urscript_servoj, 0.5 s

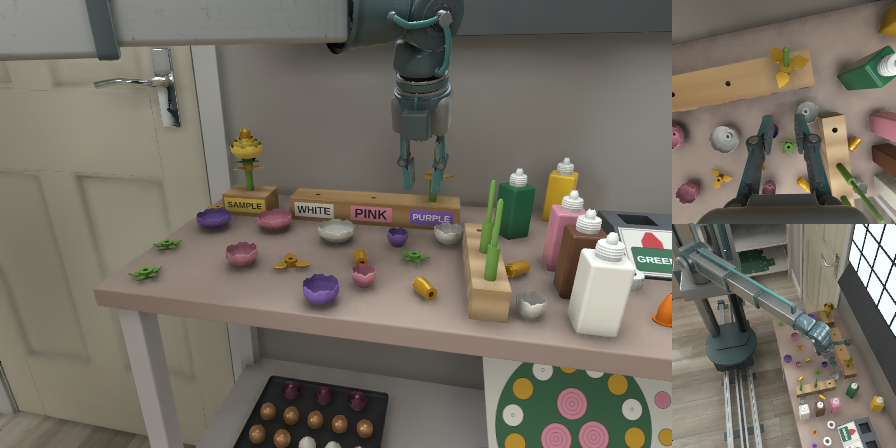R joints -37 91 175 191 14 -76 -47, 718 578 899, 5 34 -94, 99 -14 0, 27. Torso joints 615. Base. Camera 737 -37 1077, -22 90 -38, 97 23 -1
servoj([-0.6511, 1.5804, 0.175, 0.191, 0.2501, -1.3341, -0.8128])
rq_move(184)
set_torso([0.615])
set_base([0.000, 0.000, 0.0000])

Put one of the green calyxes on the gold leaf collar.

servoj([-0.5758, 1.5474, 0.173, 0.188, 0.3364, -1.4446, -1.2960])
rq_move(114)
